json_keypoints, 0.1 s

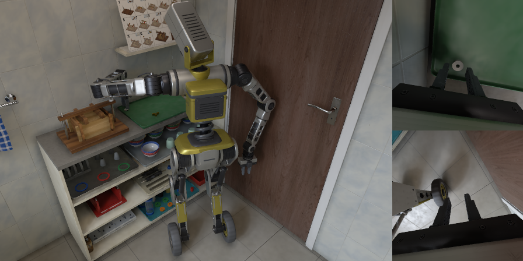R 81 -330 466, 0 0 -100, 0 -100 0, 30. L 468 358 857, 0 0 -100, -91 -42 0, 36. Base. Camera -1228 371 1743, 81 -23 -55, -27 -96 0
{"right": {"points": [80.8, -330.2, 585.6, 81.0, -305.2, 465.6, 81.0, -355.3, 465.6]}, "left": {"points": [468.6, 358.6, 977.0, 442.9, 346.4, 857.1, 494.0, 369.9, 856.9]}, "base": [0.0, 0.0, 0.000]}

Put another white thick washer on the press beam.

{"left": {"points": [468.4, 357.7, 967.2, 442.7, 345.5, 847.3, 493.8, 368.9, 847.1]}}
